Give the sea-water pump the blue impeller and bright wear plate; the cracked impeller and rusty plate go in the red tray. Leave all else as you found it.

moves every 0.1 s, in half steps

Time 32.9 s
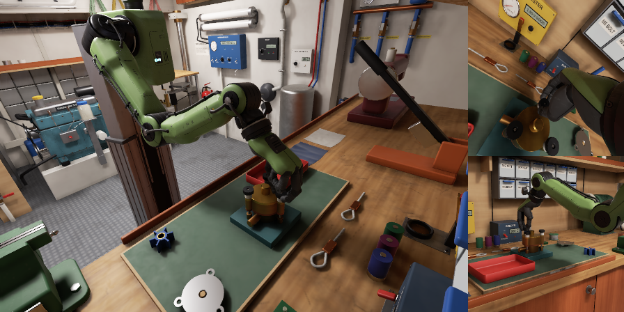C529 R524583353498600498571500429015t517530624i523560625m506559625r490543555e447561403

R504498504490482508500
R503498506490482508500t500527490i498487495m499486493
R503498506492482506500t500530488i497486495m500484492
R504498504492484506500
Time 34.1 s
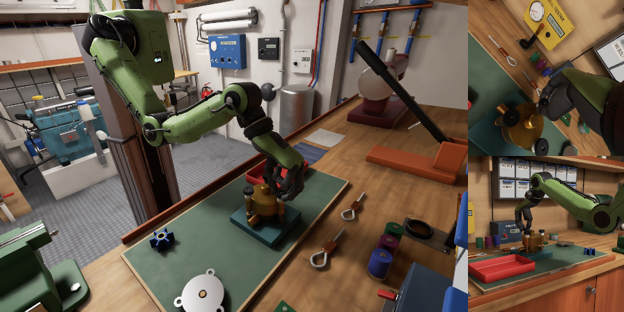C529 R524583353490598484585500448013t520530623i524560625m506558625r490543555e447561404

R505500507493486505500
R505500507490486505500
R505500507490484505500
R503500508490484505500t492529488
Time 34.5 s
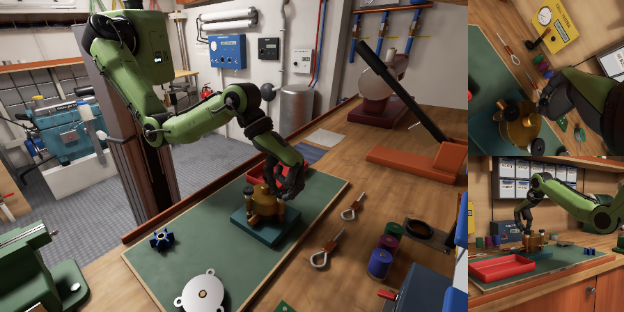C529 R524582353489597477590500457013t520531623i524560625m506558625r490543555e447562405

R503500508490486505500
R503500508492486503500
hold
R503500506t490529488
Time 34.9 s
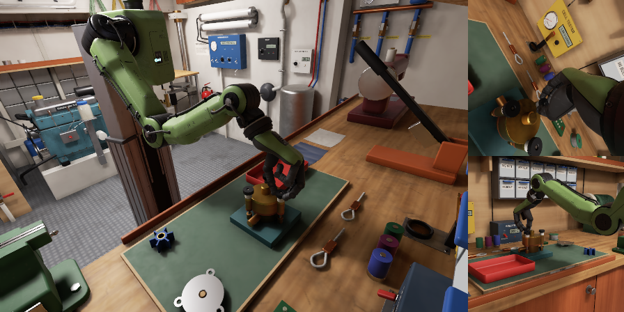C529 R524582353489595472593500462014t520531623i524560625m506558626r490543555e446563406

hold
hold
R503500506496492502500
R503500508492488503500t489529488
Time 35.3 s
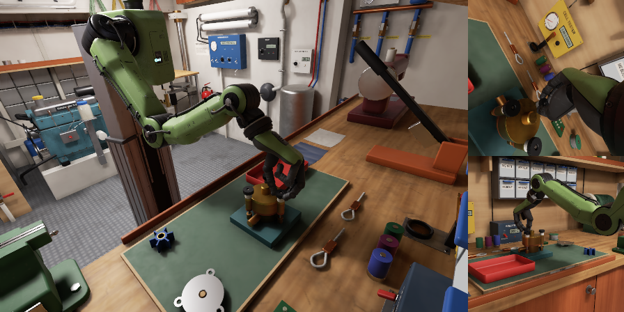C529 R524582353489595470594500465014t519530624i524560625m506558626r490543555e446563406

R503500508490484505500
R503500508490486505500
R502500507490486502500
R502498504490488502500i497489496m499483490
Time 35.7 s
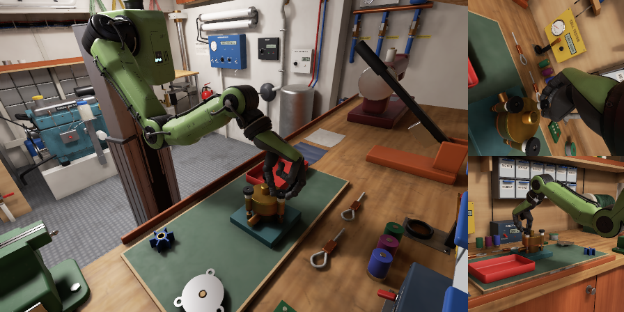C529 R524583354490592463597500474013t507529623i524556624m506560626r490543555e446564407

R499498501493492502500t503530488i498492497m499482490
Rt506530488i498493497m500481489
hold
Rt507530488m498482490
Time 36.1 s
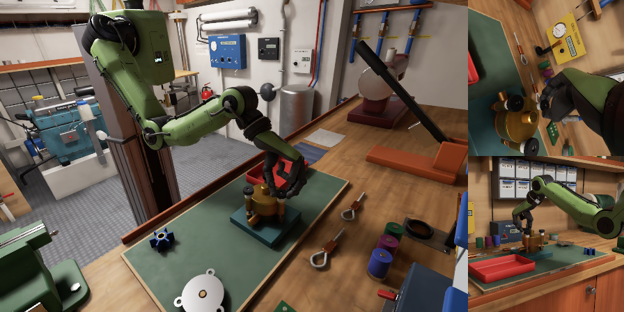C529 R525583354491592461597499476014t506529623i524555623m511559625r490543555e445565407

Rt506524492i498495498m495486493
Rt502509498i500499499m499496498
R499496499t500499500i500501500m502501500
Rt500498500i500502500m502502500
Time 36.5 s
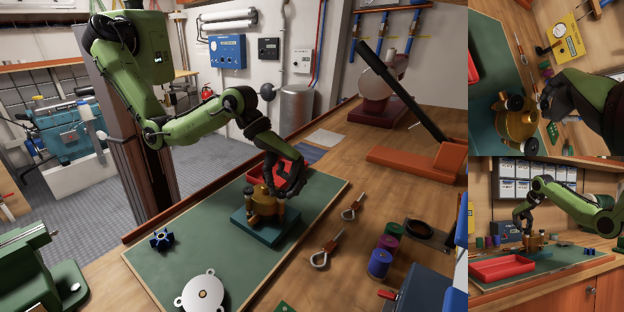C529 R525583354491592461597499476018t507527624i524557623m510562626r490543555e445565407

Rt499497500i500503501m502502500
Rt500497499i500504500m501503499
Rt504496500i500508501m500508499r500498504
Rt506499500i500509501m498506499r500497506
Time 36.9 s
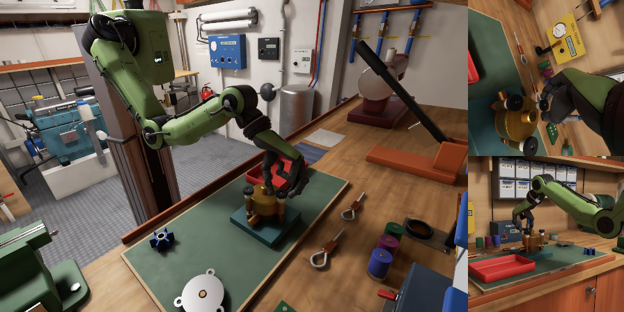C529 R524582354491591461597500476028t509523623i524564624m511568625r490542558e445565407

R500496500t506501501i500505501m497503500r500498508
R500476503t504502501m497499501
R500454503m498499500r500500504
R496454510507510495500t502501500
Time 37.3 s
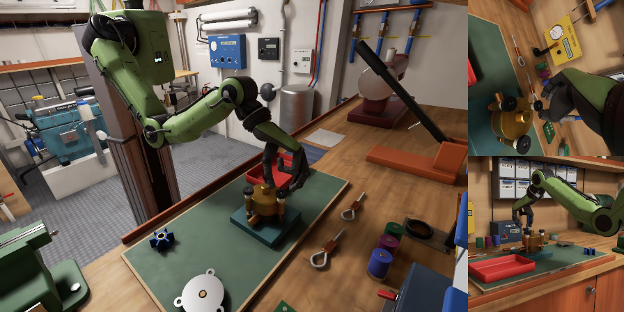C529 R524576354491592461597499476028t514525624i524568625m507568625r490540565e446563407

R492468520515518489500i500501500m499500500
R489488527518524486500r500500501
R487498529521526486500
R486504530522526488500
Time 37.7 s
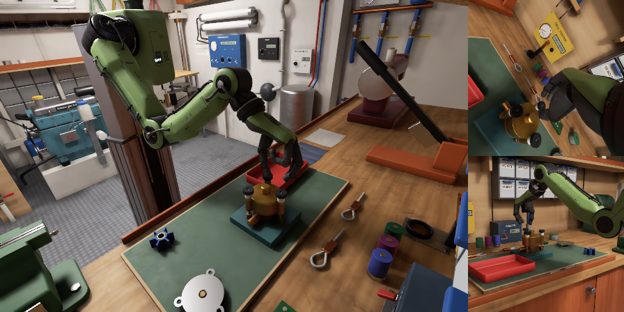C529 R522574361494597475591495458028t515525624i524569625m506569625r490540566e446564407

R489504530524526489500
R489506530522528490500
R489506530522528490500
R489506530522526493500
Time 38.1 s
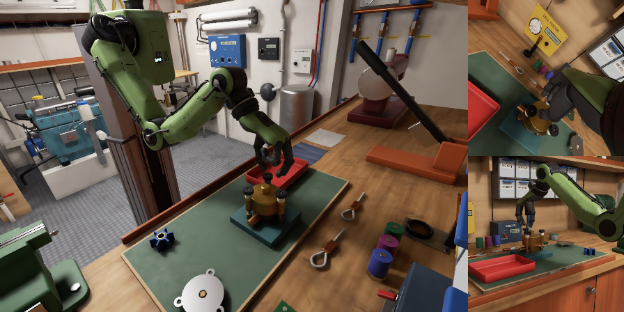C529 R520575368498600492581497441028t515525624i524569625m506569625r490540566e444567409

R489506527521524495500
R492502517513516495500
R497500506504506498500
hold
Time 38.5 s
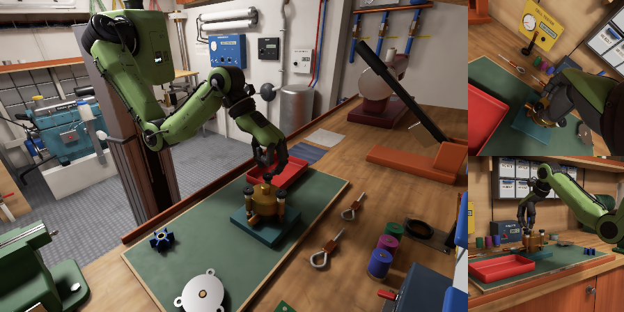C529 R518576371500600500575500433028t515525624i524569625m506569625r490540566e443568411

hold
R501500501
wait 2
R500500500
R500502500501502499500
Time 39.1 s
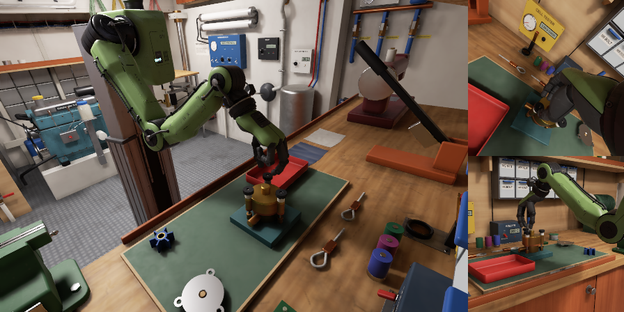C529 R519576371500600500575500434028t515525624i524569625m506569625r490540566e444568411

R499510499505512494500
R496518499509522490500
R494528497509522490500
R496532499507516493500
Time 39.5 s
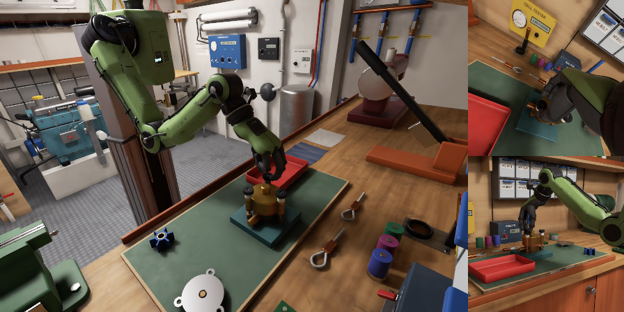C529 R518580371507600506565500424028t515525624i524569625m506569625r490540566e441570411

R499524499
R500510500501502499500
hold
hold
Rt500503500i500497500m500495500
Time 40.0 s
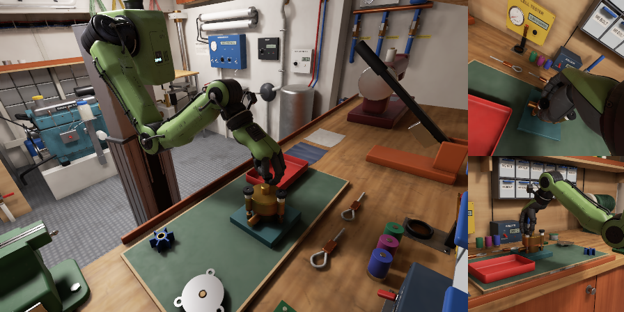C529 R518582371508599507564500423028t515525624i524568625m506568626r490540566e439571412

Rt500504500i500496500
Rt500504500i500496500m500494499
Rt500504500i500496500m500494499
Rt500499500i500496500m500495500
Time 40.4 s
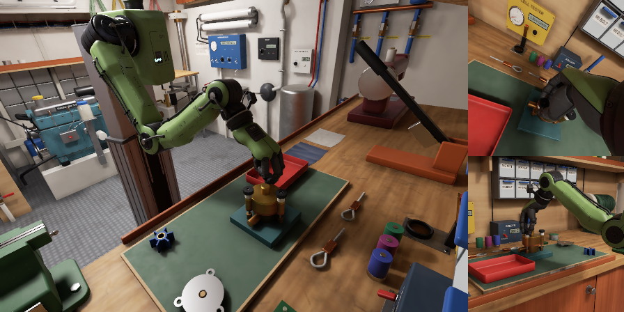C529 R518582371508599507564500423019t515529624i524563625m506562625r490540566e439571412

Ri500496500m500501500
Rt500502500i499500500m500499500
Rt501507499i499499500m500497499r500500499
Rt501510498i499497499m500495498r500500497
Rt501508498
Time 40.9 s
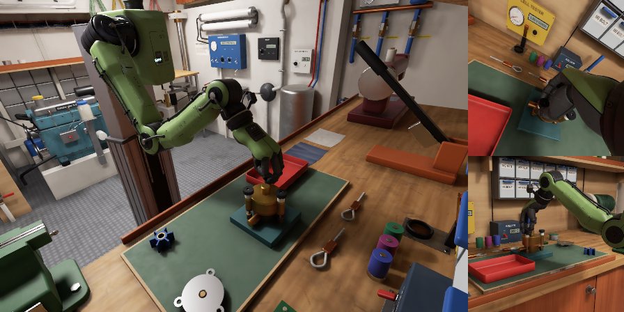C529 R518582371508599507564500423017t515529624i524562625m506561625r490540564e439571412

Rt500508498i499495498m500495498r500500497
Rr500500497
hold
Rr500500497
hold
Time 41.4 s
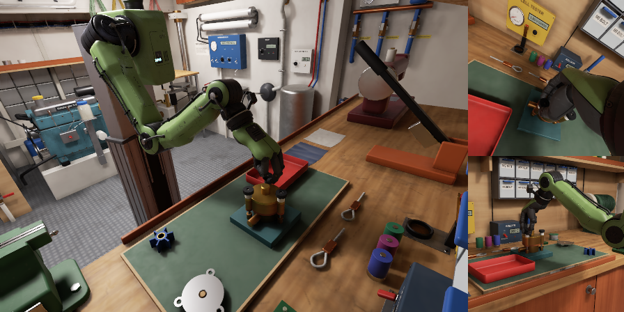C529 R518582371508599507564500423017t515529624i524562625m507561625r490540561e439571412

Rt501511497m499494498r500501497
Rt502518494i499492497m499490496
R503498500t503524492i498489497m499488495r500501499
R504498501497494503500r500501499
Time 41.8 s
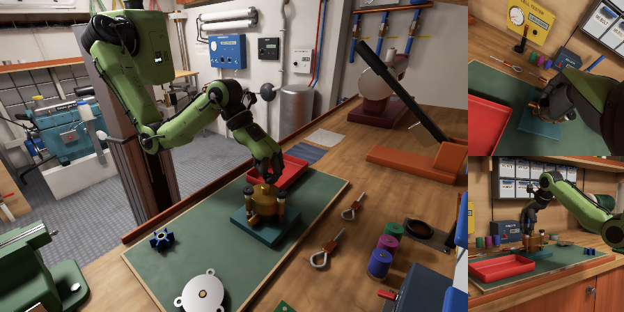C529 R518582371508599507564500423016t514530624i524561625m506561625r490542557e439571412

R504498501495488506500
R504500501492484509500t503527490i498488496m500487494r500501499
R504500501492484509500t504530488i498486495m500486493
R503498503492484509500t504533485i498485494m499485492
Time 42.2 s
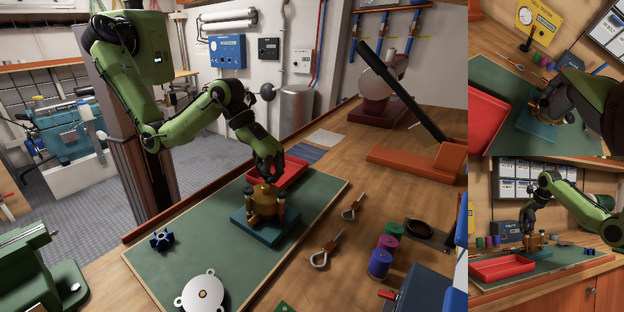C529 R518582371502600503571500430015t515530624i523560625m506560625r490543556e441570412

R503498503492482506500
R503500503492482506500t502533486
R504498501492482506500m501486493
R504498501492482506500
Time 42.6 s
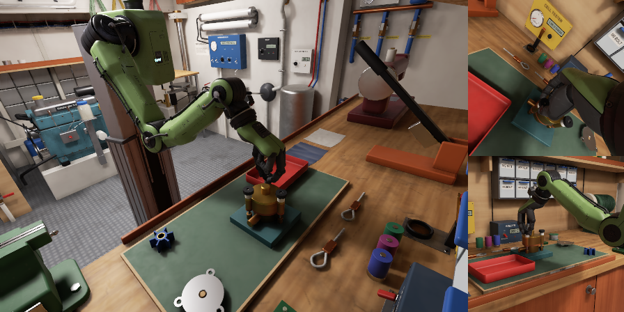C529 R518582371497600497579500439014t517531624i523560625m504559625r490543556e442570412

R504498501492482506500
R504498504490482505500t499532486
R504500504490482505500
R504500504490482505500
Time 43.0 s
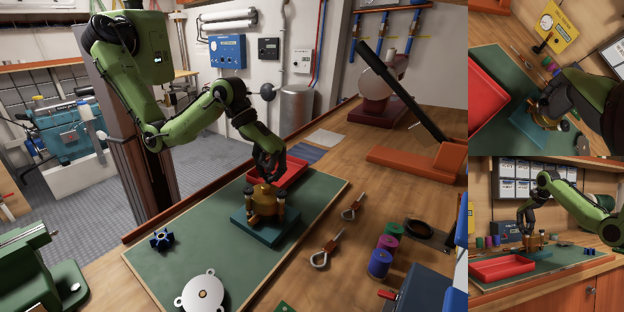C529 R518582371494599489586500449014t519531624i523561625m506558625r490543556e442570413

R504500504490484505500t496532486
R504500504494488503500
hold
hold
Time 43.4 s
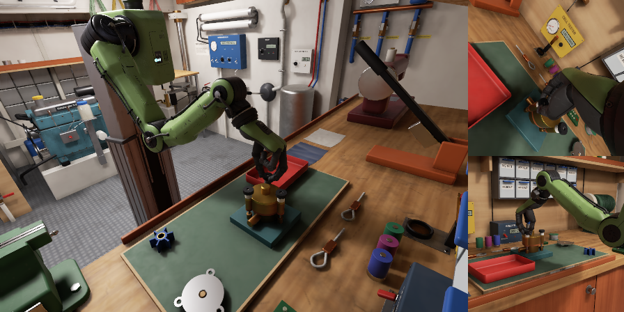C529 R518582371492599485590500456014t520531624i523561625m506558625r490543556e442570413

R503500506496492502500t494532486m500487493
R505500507493486502500
R506500508492484503500t493532486
R505500510492484503500
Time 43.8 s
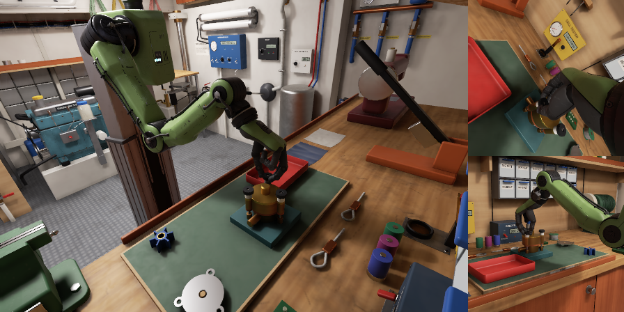C529 R518582371492598480592500461014t520531624i523561625m506559625r490543556e442570414

R505500510492484503500t492532486i498485494
R505500510490484505500
R505500510489484503500
R503500508490486502500t491532486i498486495
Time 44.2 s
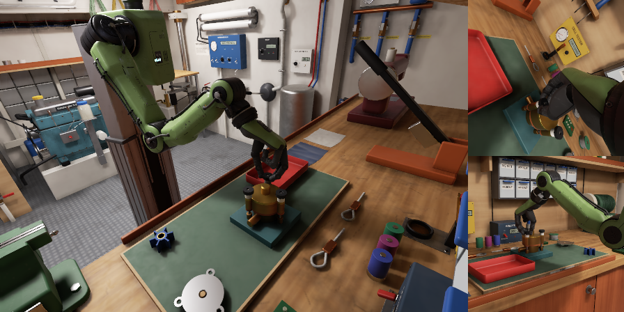C529 R518582371492596473596500471014t517531624i524561625m506559626r490543556e441571415

hold
R504498504497496500500
Rt505531487i498492497m498482491
Rt509532487
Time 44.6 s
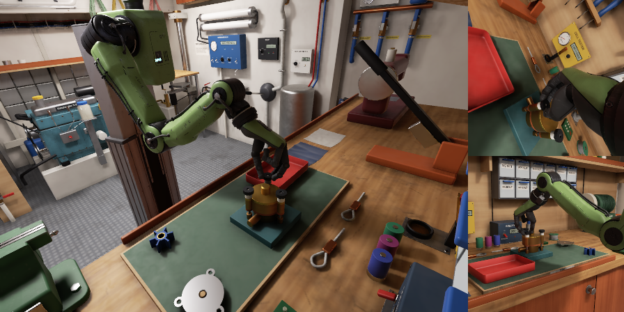C529 R519583372493595471597499475013t504531623i524556623m507561626r490543556e441572416

Rt511532487m498482491
R501498499t506519495i499496499m499490496
Rt500502500i500499500m500499500
Rt499499500i500501500m500501500
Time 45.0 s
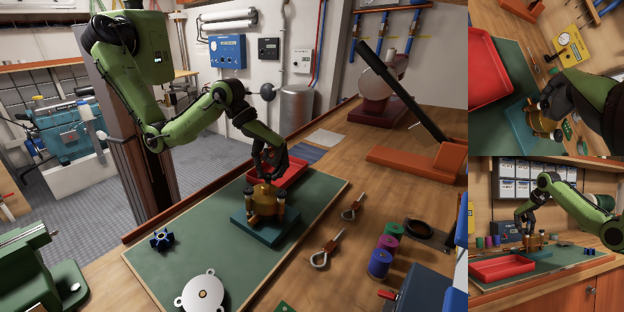C529 R519582372493595471597499475015t505529624i524557624m507561626r490543556e441572416

Rt499499499i500503500m500503500
Rt499498499i500504500m500504500
Rt502496500i500508501m500507500r500499502
Rt507496500i500508501m500505499r500499505
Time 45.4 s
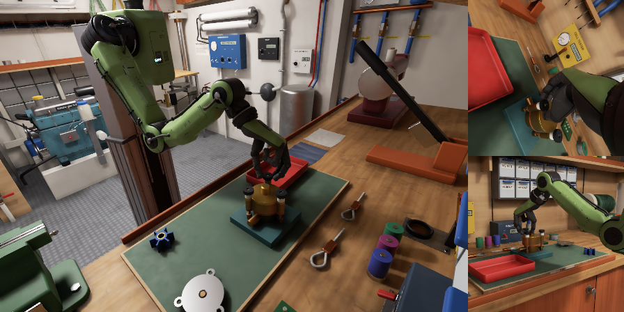C529 R519582372493595470597499475023t505526623i524562624m507566626r490542557e441572416

Rt508499501r500499505
Rt507501501m499500500r500499505
Rr500499505
R499492501i499501501
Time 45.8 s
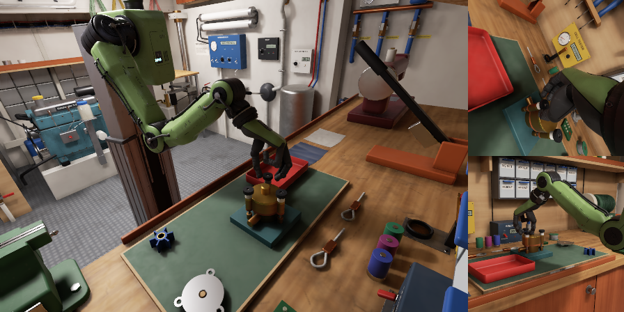C529 R519582372493595470597499475028t513525624i524567625m506569626r490541564e441572416

R499476501t501500500
R500470500t501500500
R500480500
hold
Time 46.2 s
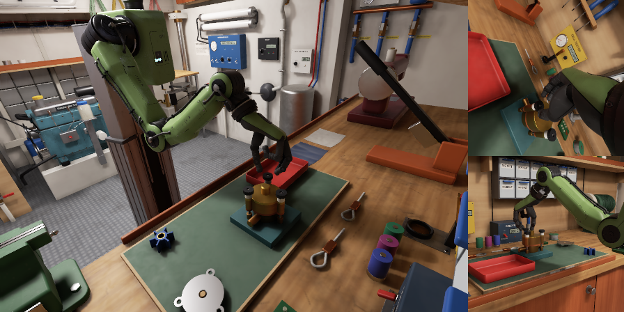C529 R519578372493595470597499475028t515525624i523568626m506569626r490541566e443570415

R500500500
hold
Ri500501500m500499499
Rt500493502i499510502m500494497
Rt500480502i496523502m499479478
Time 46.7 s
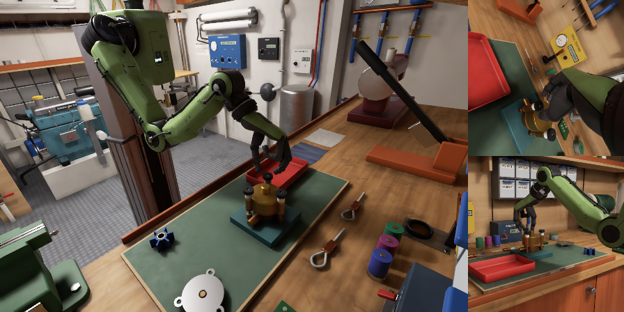C529 R519578372493595470597500475034t515520626i523575627m506563623r490541566e443570415

Rt500470499i494531498m499478463
Rt501472497i496525496m499487462
Rt501482497m500495475
Ri497505498m501498490
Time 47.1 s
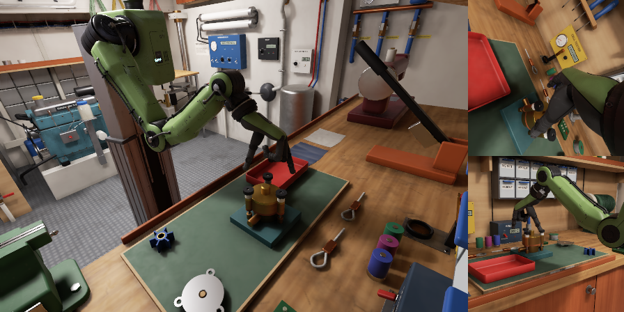C529 R519578372493595470597500475071t515489623i518605624m505543579r490541566e443570415

Rt500498499m501499494
hold
R496500496501504499500t499507501i499494501m500501497
R488498486505516494500t500516502i500488501
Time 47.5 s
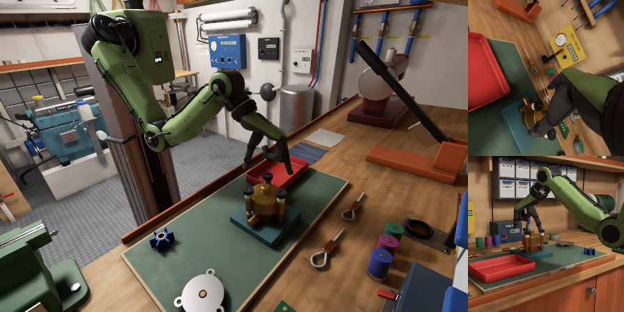C529 R518578371493596471596499472063t515493624i515597626m506544574r490541566e443570414

R482496478509528490500t500516501i500490500
R479496476512532490500t500512500i500494499
R478496474512532490500t500510500i500493499
R478496474512534490500t500513500i500490500
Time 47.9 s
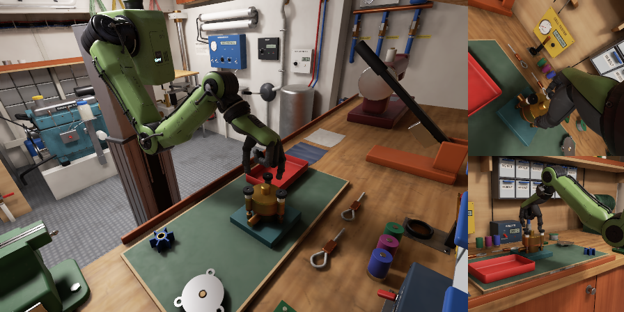C529 R514577367495598481587495451040t515510625i515586626m506544574r490541566e439570411

R478496474512534489500t500512500i500489500
R478496474512532492500t500510500i500488500
R478496474514532494500t500501500i500495500
R478494474513534495500t500506499i500491499m500500499
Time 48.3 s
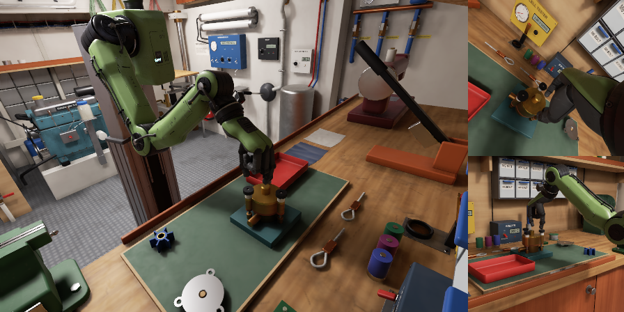C529 R510576362497600492572496431024t515520625i515574626m506544574r490541566e436569406

R478496474513532495500t500501500i500497500m500500501
R478496474513532495500t500503500i500496500m500500501
R482498481508526497500t501510498i501489498m500500499r500500499
R490498491504514498500t500502500i500498500m501500500r500500501
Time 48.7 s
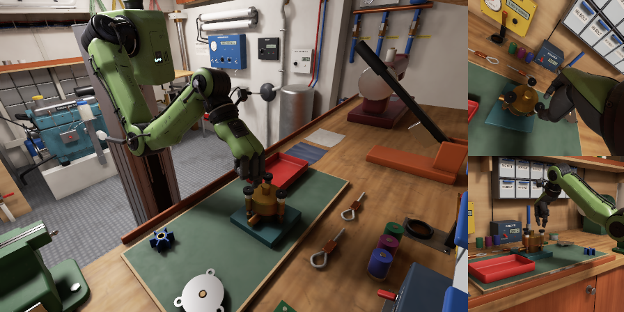C529 R506576358500600499557500418011t516528624i516565625m506544573r490541565e435567402

Ri499502500
Rm500500501
hold
hold
R500512500
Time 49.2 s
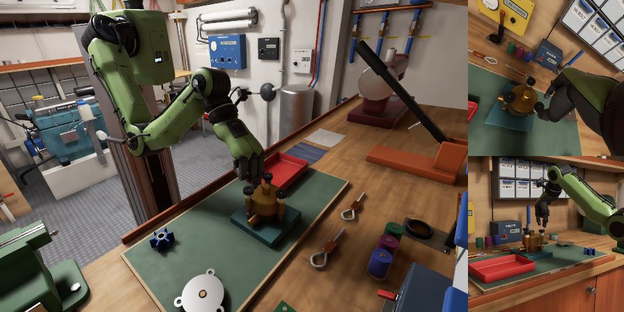C529 R506576358500600500556500417017t515525624i515569625m506544574r490541566e434567402

R501524499500500500500
R500528500
R500524500
R500514500
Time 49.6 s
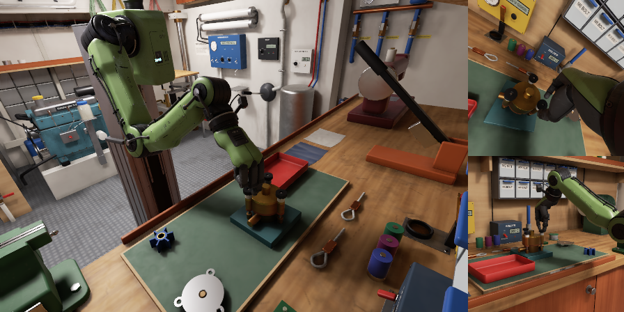C529 R506580357500600500556500417017t515525624i515569625m506544574r490541566e433569403

hold
hold
R523500499500494500500t500502500i500497500
R537500495500492500500t500505499m500500499r500500499
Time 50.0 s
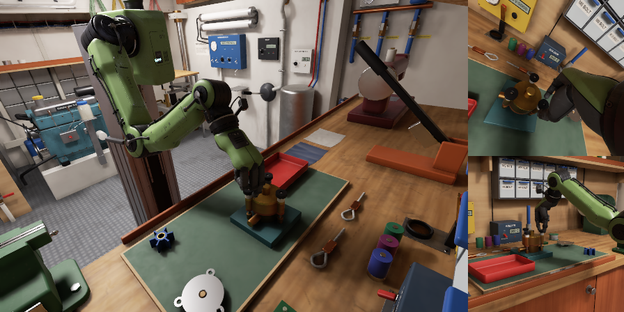C529 R506581357500600500556500417017t515525624i515569625m506544574r490541566e434569403

R506500478500504500500t500501500i500498500m499500500
R462500468500520500500t500505499i500498499m499500500
R444500490499518499500t498511498i501494499m500500498r500500498
R454500523500504500500t494518496i501491497m501500497r500500497
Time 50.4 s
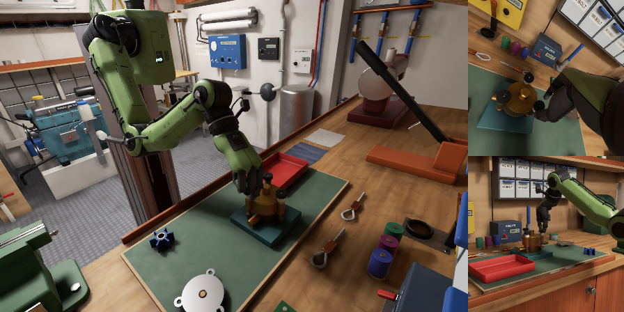C529 R504581355500600500551500414015t518524625i516565625m506543573r490541565e431568401

R501500544500486500500i501492498m501500497r500500497
R546500545500474500500t499495501i499505501m500500502r500499502
R563500517i500504502
R552502485501496501500i501495500r500500503
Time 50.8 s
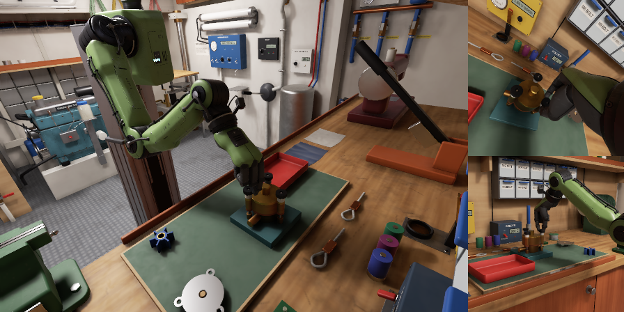C529 R507581360500600500560500420011t515530624i515569626m506543573r490540565e434570405

R502498459500512500500
R454498455500524500500m500500501
R439500487500518500500
R452502523499504501500t493504500
